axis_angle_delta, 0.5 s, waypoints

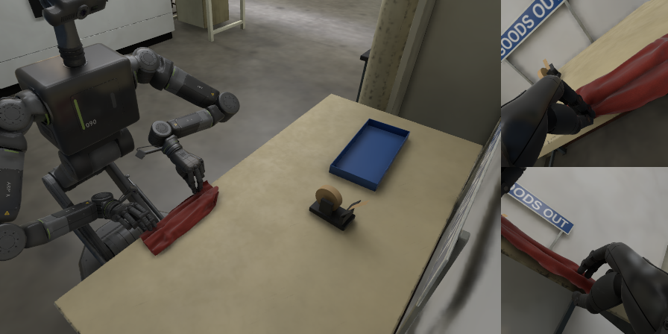R 397 -103 791, 92 5 -38, 38 0 92, 30, tips 15 25 125, 24 69 126, 7 70 125, -10 40 66, -22 40 59. L 399 88 815, 44 -5 -90, -90 0 -44, 0, tips 15 -41 125, 23 -47 125, 6 -49 126, -10 -43 56, -22 -42 51. Base. Camera 1045 -429 1592, -48 60 -64, 78 63 0

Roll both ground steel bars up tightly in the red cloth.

right position: 0.0 0.0 0.8; rotation: -0.03 1.00 0.01 3.3; gripper: 1.1; thumb: 0.0 1.0 0.0; index: 0.0 -1.1 0.0; middle: 0.0 -1.0 0.0; ring: -0.1 0.0 0.0; little: 0.0 0.0 -0.1
left position: 0.0 0.0 -0.1; rotation: -0.35 0.93 0.12 0.1; thumb: 0.2 -1.7 -0.6; index: -0.2 0.6 -0.2; middle: -0.1 0.9 -0.4; ring: 0.0 0.0 0.0; little: 0.0 0.0 0.0
base: 0.0 0.0 0.0
